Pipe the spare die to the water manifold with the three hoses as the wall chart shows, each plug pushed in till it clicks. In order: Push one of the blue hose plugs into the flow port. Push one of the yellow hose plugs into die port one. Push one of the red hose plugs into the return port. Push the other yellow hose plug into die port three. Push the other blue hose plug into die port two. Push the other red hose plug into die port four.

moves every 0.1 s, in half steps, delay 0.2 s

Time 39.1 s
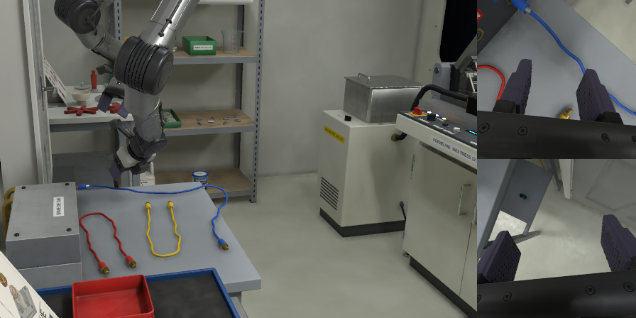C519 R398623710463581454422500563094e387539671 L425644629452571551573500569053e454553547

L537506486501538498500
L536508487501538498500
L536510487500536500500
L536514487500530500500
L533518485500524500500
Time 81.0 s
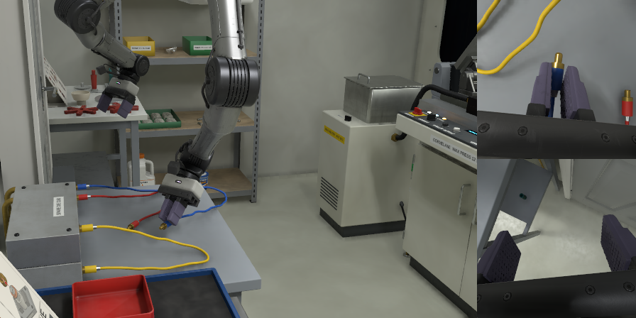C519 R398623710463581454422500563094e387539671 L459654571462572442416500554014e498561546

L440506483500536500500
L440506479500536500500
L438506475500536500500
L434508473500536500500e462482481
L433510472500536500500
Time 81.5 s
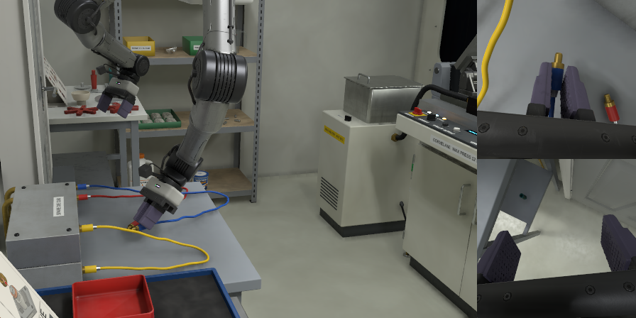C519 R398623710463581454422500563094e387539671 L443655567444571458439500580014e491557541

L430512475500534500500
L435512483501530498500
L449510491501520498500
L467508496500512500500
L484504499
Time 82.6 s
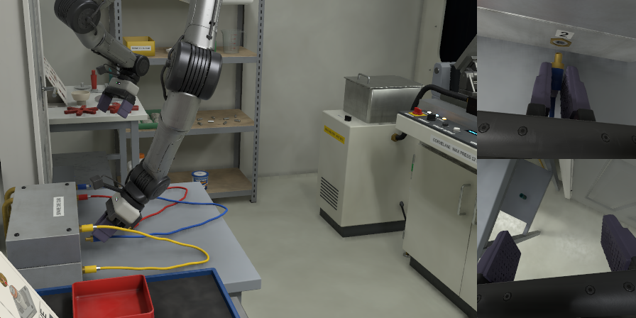C519 R398623710463581454422500563094e387539671 L421659560434572479470500595014e480555540

L481498493
L476498492499500502500
L472494492500500504500
L464492489
L461490487499500506500
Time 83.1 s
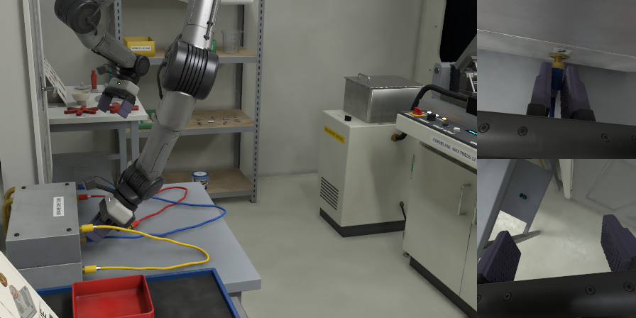C519 R399623710463581454422500563094e387539671 L417659559433572480471500596014e477555540

L461490487
L469492490
L478494493
L488496497498498503500
L496500500500500500500
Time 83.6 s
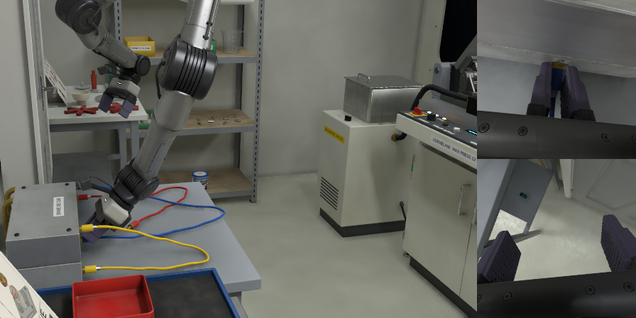C519 R399623711463581455422500563094e387539671 L415659558433572480471500596014e477555540

L503502502500500500500
L506502501500500500500
hold
hold
L505502503501500498515
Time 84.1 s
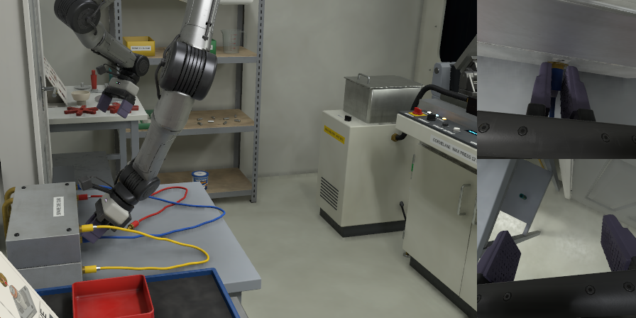C519 R398623710463581454422500563094e387539671 L415659558433572480471500596014e477555540

hold
hold
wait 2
L503500499
hold
hold
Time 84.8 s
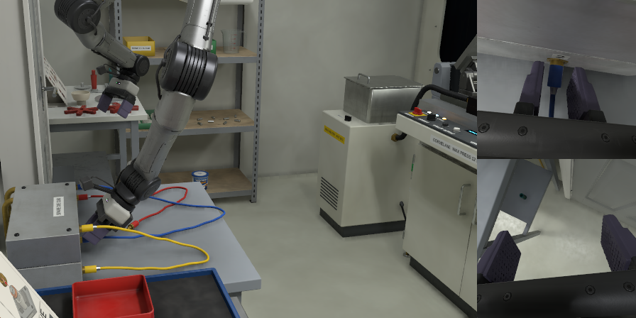C519 R398623710463581454422500563094e387539671 L416659558434572480471500596029e477555540

L503494502500500500503
L507482504
L514470508500494500507e503482483
L519460519500486500500
L522458528500476500506
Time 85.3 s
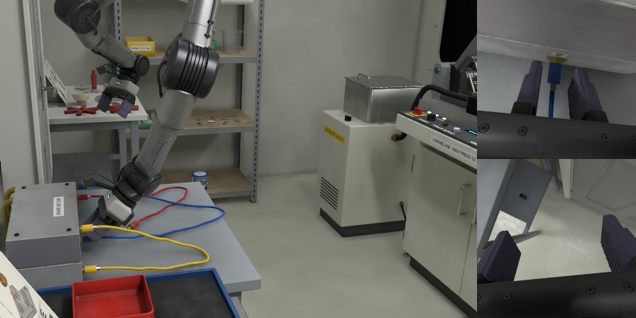C519 R398623710463581454422500563094e387539671 L418656559434572479469500595039e478553538

L525466535500468500500
L525472539499464502506
L526478542499462502500
L526484545500462500500
L525488546500464500500
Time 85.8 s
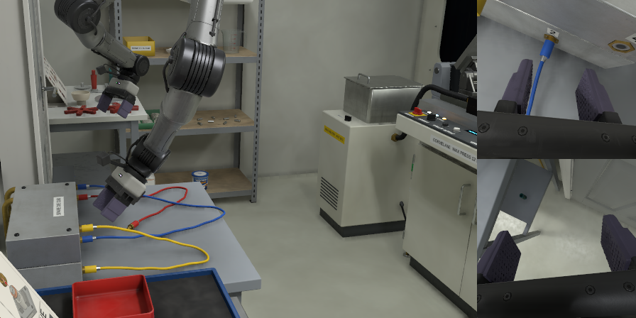C519 R398623710463581454422500563094e387539671 L425646569443572460443500582051e482555539

L524492548499464502500
L524496548499462502500
L526500549498462499503
L526504549498464499500
L524512548499466502500
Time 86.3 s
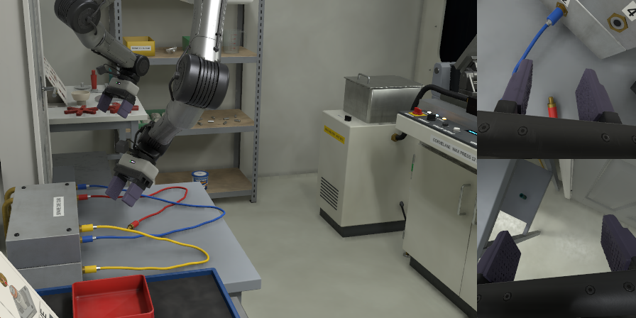C519 R398623710463581455422500563094e387539671 L432644582460571442417500557051e483565551

L521520546499470502500
L516524538500478500500e492528547
L508526524
L502520508
hold
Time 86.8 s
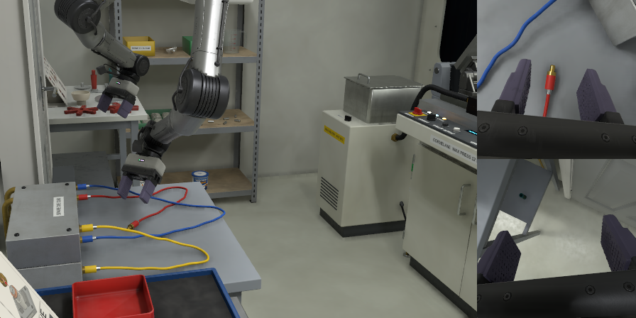C519 R398623711463581455422500563094e387539671 L437650593474571434407500536054e482573564

hold
hold
L500508500500500500471
L500520500500502500500
L500538500500504500500
L501548498500504500500
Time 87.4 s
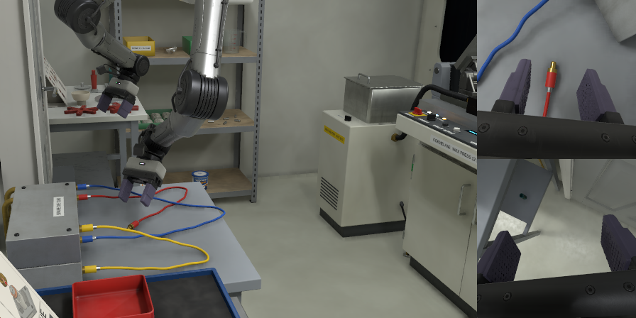C519 R398623710463581454422500563094e387539671 L437652593474571434407500536054e482574565

L503546499500504500500
L502540501
L500530500
L500520500
L500510500
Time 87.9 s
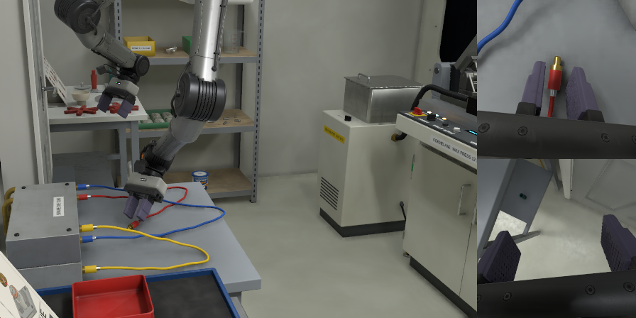C519 R398623710463581454422500563094e387539671 L437664593472571435408500539025e481576572

hold
L500500500
L501500498500500500474
hold
hold
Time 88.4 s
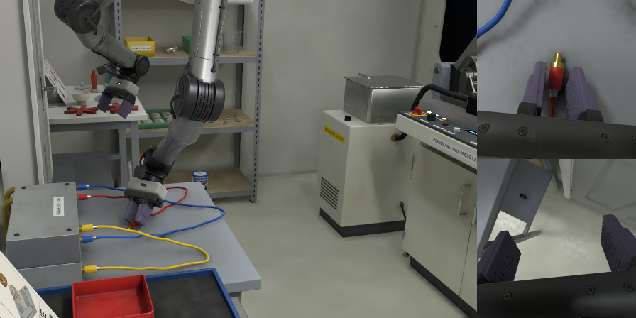C519 R398623710463581454422500563094e387539671 L437666593472571435408500539025e481577573

hold
hold
hold
hold
hold
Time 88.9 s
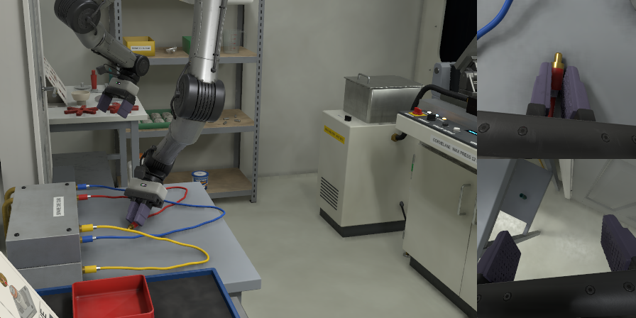C519 R398623710463581454422500563094e387539671 L437666593472571435408500539014e481577572

L500486500
L498472499500502500500
L497462498500512500500
L494454499500524500500
L492452497500534500500
L488454493500538500500
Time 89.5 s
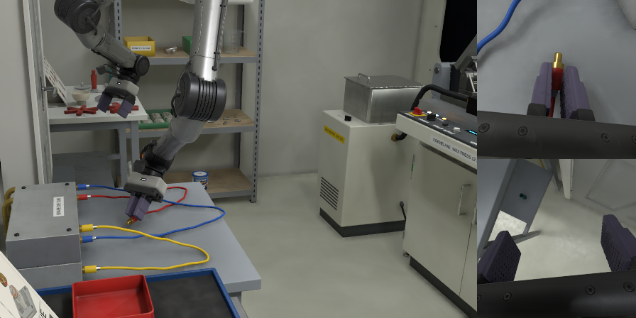C519 R398623710463581454422500563094e387539671 L436659593468571437411500545014e482574565

L486456492500538500500
L486458489500538500500e492464445
L482460487500538500500
L480464483500538500500
L477468481500538500500
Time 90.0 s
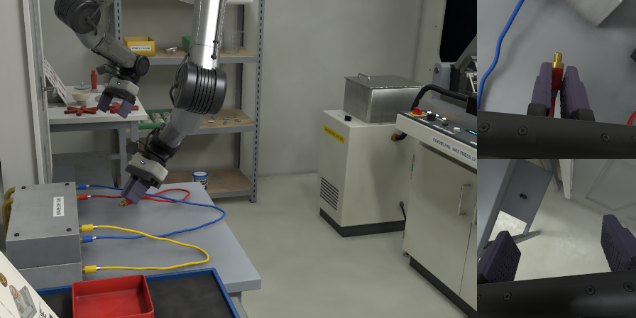C519 R398623710463581454422500563094e387539671 L433647591448571452432500574014e481564550

L474474477500538500500
L469482474499538502500
L466490472500536500500
L457502466500526500500
L451514465500514500500
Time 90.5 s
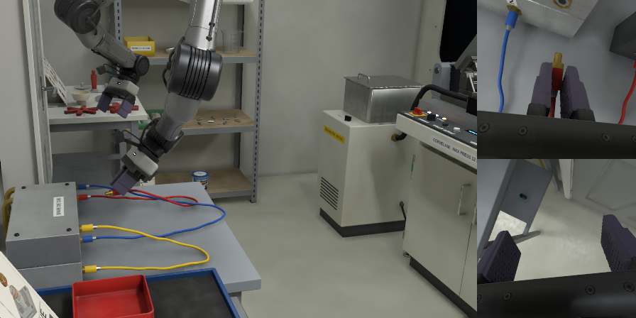C519 R398623710463581454422500563094e387539671 L426640585434571474463500593014e479553538

L461518476
L474516486
L487510494
L497504498500500500500
hold
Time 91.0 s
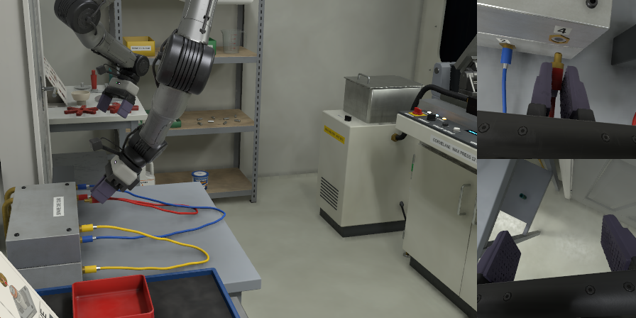C519 R398623710463581454422500563094e387539671 L416643578432571480472500596014e475552537

hold
hold
L492498497e488496500
L484498495500498500500
L480498494
L482500496
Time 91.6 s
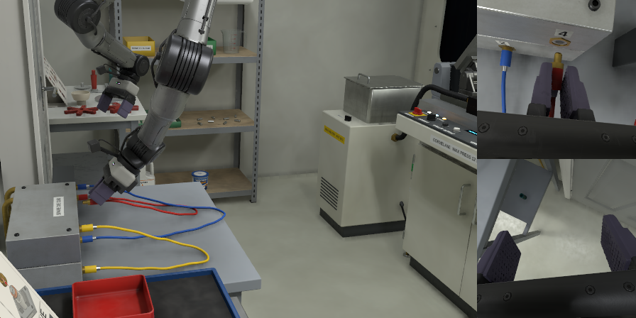C519 R398623710463581454422500563094e387539671 L415643578432571480472500596014e474552537

L476498492499500502500
L470494491500500504500
L464492489
L461490487499500506500
L462490488
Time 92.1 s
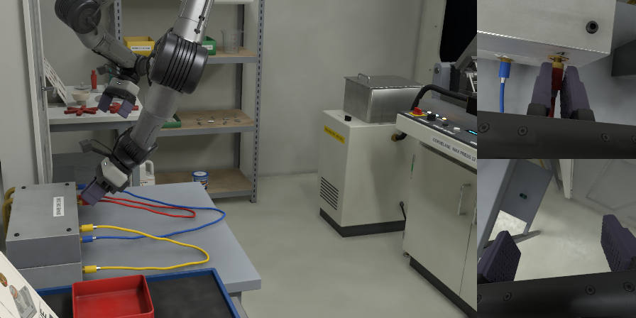C519 R399623711463581454422500563094e387539671 L411643576433571480471500596014e472551538

L470492491
L478494493
L488496497498500503500
L497498501499500502500
L505500503500500500500
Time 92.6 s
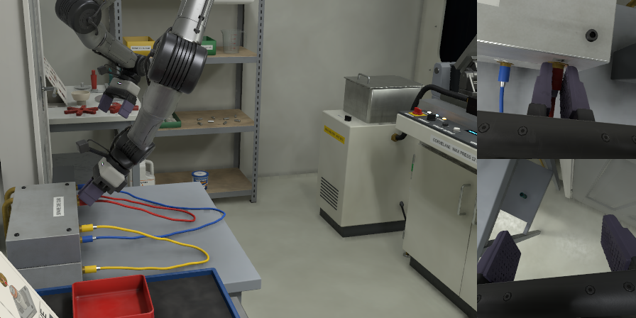C519 R399623711463581454422500563094e387539671 L410643576432571480471500596013e472551538

L507500504
hold
hold
L507502504501500498515
hold
hold
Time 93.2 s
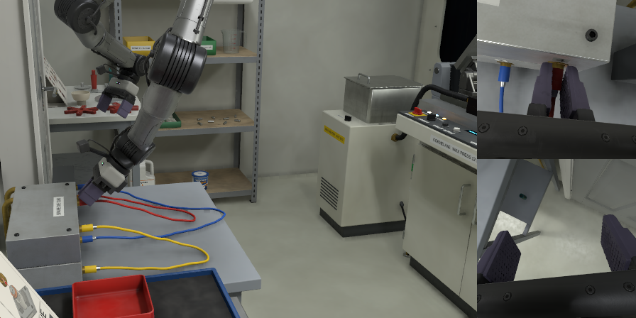C519 R398623710463581454422500563094e387539671 L410643576433571479471500596014e472552538

L506500501
hold
hold
L502494501500500500510
L503484502
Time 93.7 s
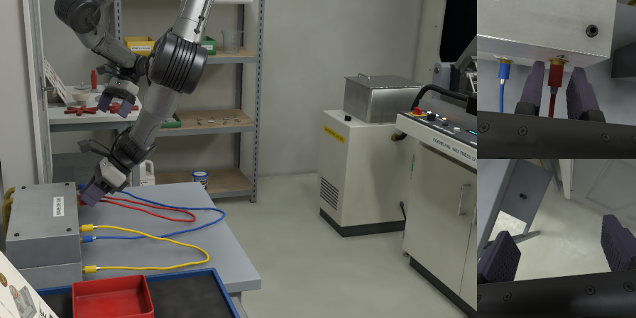C519 R398623710463581454422500563094e387539671 L411643576433571479471500596028e472552538

L511466502500500500529
L518442504
L526424507500500500540
L533416511499500502538e522460464
L539420513
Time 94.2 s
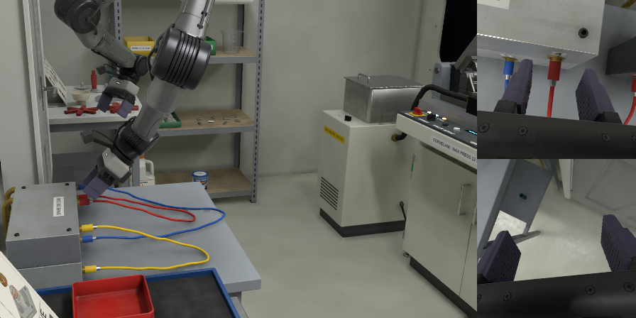C519 R398623710463581454422500563094e387539671 L414633577433571480471500596061e476546532

L545430514
L542448512
L530468509
L517484506
hold
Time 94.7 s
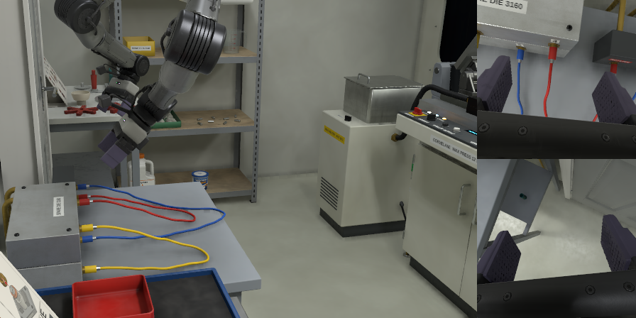C519 R398623710463581454422500563094e387539671 L425615581433571479471500596094e483538526

hold
hold
hold
hold
hold
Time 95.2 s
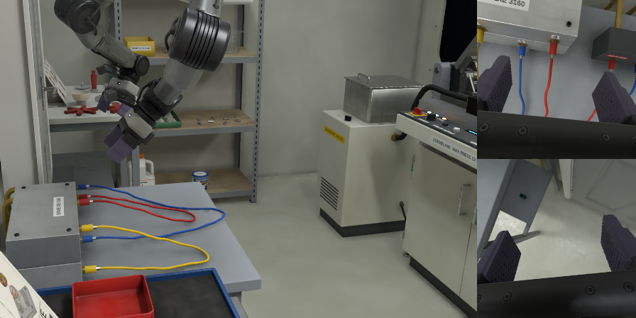C519 R398623710463581454422500563094e387539671 L426614581433571479471500596094e484538526

hold
hold
hold
hold
hold
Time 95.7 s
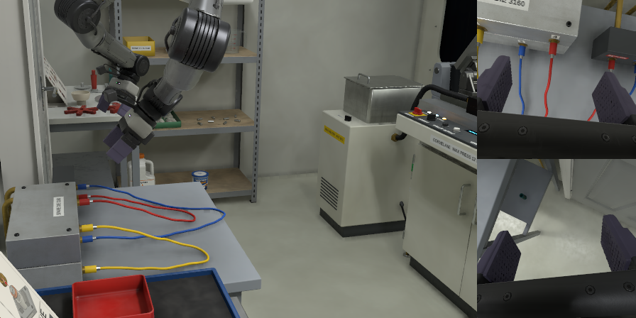C519 R398623710463581454422500563094e387539671 L426614581433571479471500596094e484538526

done
